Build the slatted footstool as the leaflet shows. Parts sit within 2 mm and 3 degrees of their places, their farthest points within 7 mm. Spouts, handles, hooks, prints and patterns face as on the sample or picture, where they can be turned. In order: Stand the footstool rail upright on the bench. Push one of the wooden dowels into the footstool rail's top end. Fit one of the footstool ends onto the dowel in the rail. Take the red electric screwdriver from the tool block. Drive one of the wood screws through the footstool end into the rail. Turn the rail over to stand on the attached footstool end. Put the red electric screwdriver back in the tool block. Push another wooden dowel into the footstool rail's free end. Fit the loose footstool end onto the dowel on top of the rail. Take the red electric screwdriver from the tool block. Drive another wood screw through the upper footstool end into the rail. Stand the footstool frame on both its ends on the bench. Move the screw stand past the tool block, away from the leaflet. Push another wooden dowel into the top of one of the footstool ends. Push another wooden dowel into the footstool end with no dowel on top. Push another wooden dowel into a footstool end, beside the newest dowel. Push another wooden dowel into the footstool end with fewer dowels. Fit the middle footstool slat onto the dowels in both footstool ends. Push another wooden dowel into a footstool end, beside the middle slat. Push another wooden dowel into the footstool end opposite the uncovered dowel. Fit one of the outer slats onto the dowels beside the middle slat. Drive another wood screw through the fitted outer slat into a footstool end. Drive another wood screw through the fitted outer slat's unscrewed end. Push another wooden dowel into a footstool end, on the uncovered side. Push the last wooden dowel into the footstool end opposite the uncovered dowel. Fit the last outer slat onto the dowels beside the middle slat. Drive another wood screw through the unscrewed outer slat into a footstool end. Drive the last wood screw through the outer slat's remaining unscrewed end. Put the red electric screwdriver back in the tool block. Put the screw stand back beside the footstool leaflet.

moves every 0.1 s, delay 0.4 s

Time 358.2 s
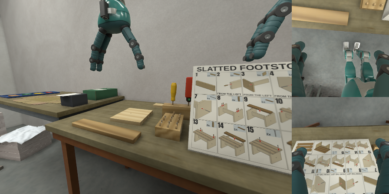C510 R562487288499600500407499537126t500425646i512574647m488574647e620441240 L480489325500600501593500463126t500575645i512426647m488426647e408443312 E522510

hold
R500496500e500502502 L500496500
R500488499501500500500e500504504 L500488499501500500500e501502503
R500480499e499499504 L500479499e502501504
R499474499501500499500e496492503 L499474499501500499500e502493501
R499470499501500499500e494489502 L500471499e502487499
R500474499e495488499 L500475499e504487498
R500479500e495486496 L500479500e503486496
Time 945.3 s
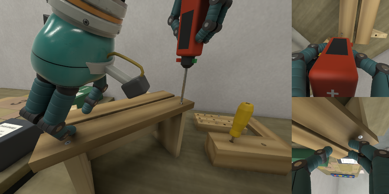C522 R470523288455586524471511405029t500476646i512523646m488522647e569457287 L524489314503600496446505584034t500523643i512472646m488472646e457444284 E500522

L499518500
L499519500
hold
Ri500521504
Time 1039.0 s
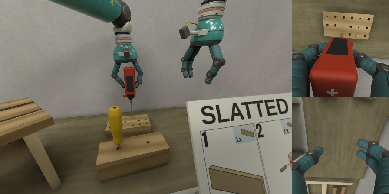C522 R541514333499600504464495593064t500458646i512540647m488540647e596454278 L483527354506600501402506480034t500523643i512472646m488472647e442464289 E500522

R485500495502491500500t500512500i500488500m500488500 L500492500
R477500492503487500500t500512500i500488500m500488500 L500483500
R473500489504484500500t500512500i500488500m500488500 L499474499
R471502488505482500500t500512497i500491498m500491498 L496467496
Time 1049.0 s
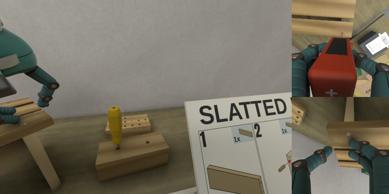C522 R440523295468587538440512421030t500476645i512523646m488523647e531456282 L369488261504600506445507417034t500523643i512472646m488472647e368444185 E500522

hold
hold
hold
hold
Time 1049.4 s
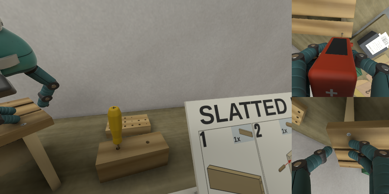C522 R440523295468587538440512421030t500476645i512523646m488523647e531456282 L369488261504600506445507416034t500523643i512472646m488472647e368444185 E500522

hold
L499510500
Ri500510504 L499512500
L500513500
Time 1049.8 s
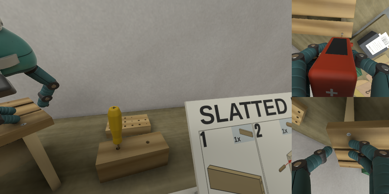C522 R440523295468587538440512421030t500476645i512523646m488523647e532456282 L369488261504600506446507416034t500523643i512472646m488472647e368444185 E500522

L500514500
Ri500510503 L499515500
hold
Ri500510502 L499515500
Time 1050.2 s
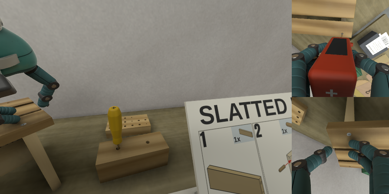C522 R440523295468587538440512421030t500476645i512523647m488523647e531456282 L369488261504600506446507416034t500523643i512472646m488472647e368444185 E500522

L499515500
L499515500
L499516500
hold
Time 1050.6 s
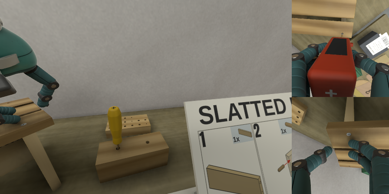C522 R440523295468587538440512421030t500476645i512523647m488523647e531456282 L369489261504600506446507416034t500523642i512471646m488472647e368444185 E500522

Ri500510502
hold
L499515500
Ri500510502 L499515500
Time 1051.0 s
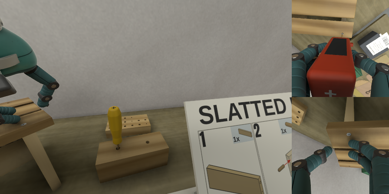C522 R440523295468587538440512421030t500476645i512523647m488523647e531456283 L369489261504600507446508416034t500523642i512471646m488472647e368444185 E500522

L499515500
L499516500
hold
hold
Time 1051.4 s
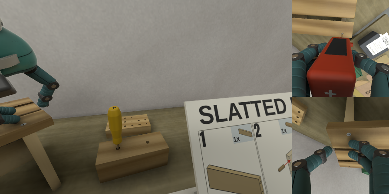C522 R440523295468587538440512421030t500476645i512523647m488523647e531456283 L369490261504600506446508416034t500523642i512471646m488472647e368444185 E500522

hold
Ri500509502 L500515499
L500516499
hold
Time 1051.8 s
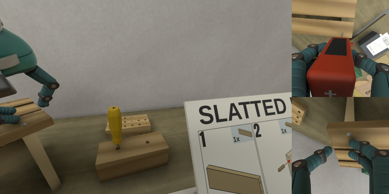C522 R440523295468587538440512421030t500476645i512524647m488523647e531456283 L369490261504600506446508416034t500523642i512471646m488472647e368444185 E500522

hold
hold
L499516500
hold
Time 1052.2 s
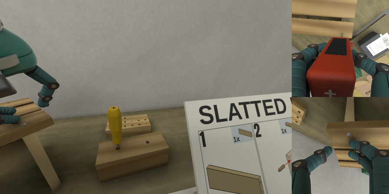C522 R440523295468587538440512421030t500476645i512524646m488523647e531456282 L369490261504600507446508416034t500523642i512471646m488472647e368444184 E500522

hold
L499516500
Ri500508503
hold
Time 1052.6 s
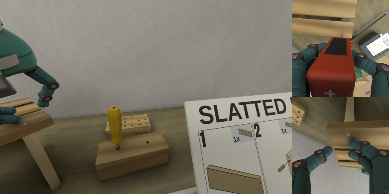C522 R440523295468587538440512421030t500476645i512524646m488523647e531456282 L369491261504600507446508416034t500523642i512471646m488472647e368444184 E500522

hold
L499516500
hold
L500516499
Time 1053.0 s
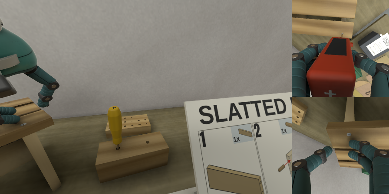C522 R440523295468587538440512421030t500476645i512523646m488523647e531456282 L369491261504600507446508416034t500523642i512471646m488472647e368444184 E500522

hold
L499516500
hold
hold
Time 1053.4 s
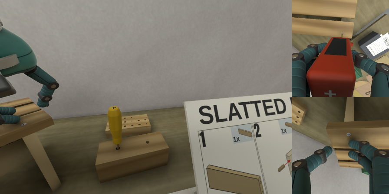C522 R440523295468587538440512421030t500476645i512523647m488523647e531456282 L369491261504600507446508416034t500523642i512471646m488472647e368444184 E500522

hold
L500516499
hold
L499516500
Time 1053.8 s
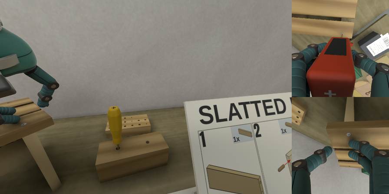C522 R440523295468587538440512421030t500476645i512523647m488523647e531456282 L369492261504600507446508416034t500523642i512471646m488472647e368444184 E500522

Ri500508502
hold
hold
L500516499
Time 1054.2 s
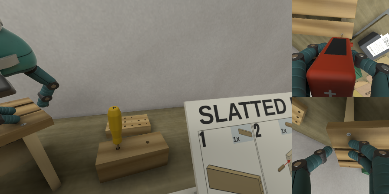C522 R440523295468587538440512421030t500476645i512523647m488523647e531456282 L369492261504600507447508416034t500523642i512471646m488472647e368444184 E500522

hold
L499516500
hold
L499516500
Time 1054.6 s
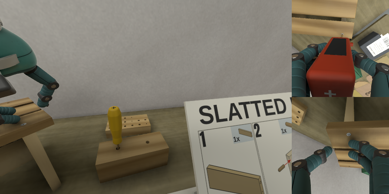C522 R440523295468587538440512421030t500476645i512523647m488523647e531456283 L369492261504600507447508416034t500523642i512471646m488472647e368444184 E500522

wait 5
L499514500
L499510500
Ri500508502 L499506500
R499506500 L500501500
L500495500
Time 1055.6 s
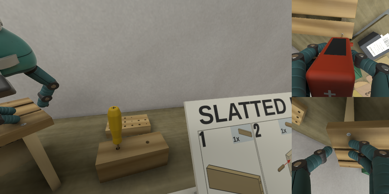C522 R440523295468587538440512421030t500476645i512523647m488523647e531456282 L369492261504600507447508416034t500523642i512471646m488472647e368444184 E500522

L500489501
L500485501
L500486501
L500492501
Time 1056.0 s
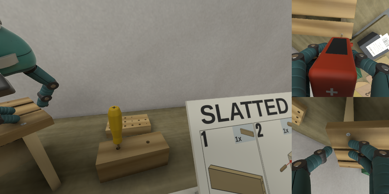C522 R440523294468587538440512421030t500476645i512522646m488523647e532456282 L369491261504600506446507416034t500523643i512471647m488472647e368443184 E500522

Ri500509502
Ri500509503
hold
hold
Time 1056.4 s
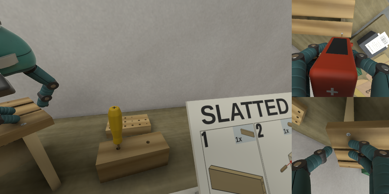C522 R440523294468587538440512421030t500476645i512523646m488523647e532456282 L370486261504600505445507417034t500523643i512472647m488472647e368443185 E500522

L499500500
R500503500 L499498500
R500498500i500510503 L499494501t500458474i500540482
R499492499 L500488502
R499485500i500506501 L501482502
R505481500i500495498 L508480507500501500500
R515479499i500492498 L520483517499504500500
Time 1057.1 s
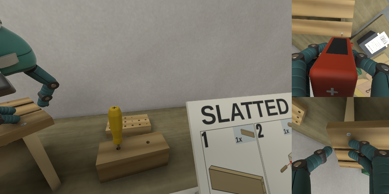C522 R440523294468587538440512421030t500476645i512524647m488523647e532456282 L369485261504600505445507417034t500523643i512472647m488472647e368443185 E500522

R526481499i500492498 L530489527499506500500
R536485499e535485506 L536495533499507500500
R538490498e536487505 L538499535500508500500
R532492497 L539501536500508500500
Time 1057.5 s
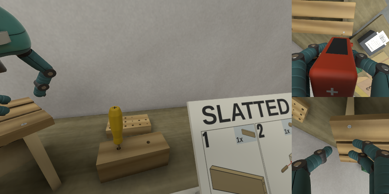C522 R442516294469587538440513421033t500476645i512529648m488523647e533452282 L372478263505600505444507418034t500523643i512472647m488472647e368442188 E500522

R520496498 L539500535500507500500
R509499500 L539501535500508500500
L538501535500508500500e510498548
R500501500 L538500536500508500500
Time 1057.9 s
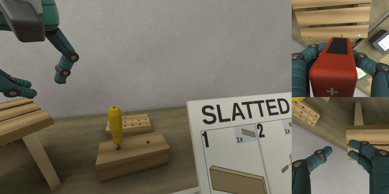C522 R456509293468587538440513421030t500476645i512523647m488523647e546446284 L387475277505600504435506424034t500523643i512472647m488472647e365442205 E500522

L538499535500507500500
L539500534500507500500
L538500535500508500500
L538500535500508500500
